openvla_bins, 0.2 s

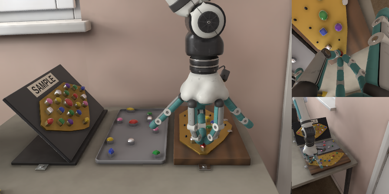R 128 87 693, 5 95 31, -6 31 -95, 9, tips 0 -12 147, 109 -35 133, 8 10 147, -7 10 147, -112 -36 130. Base. Camera 1100, -5 -95 -31

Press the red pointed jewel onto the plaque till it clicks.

128 128 128 128 133 130 12 128 128 128 128 128 128 128 128 128 128 128 128 128 128 128 128 128 128
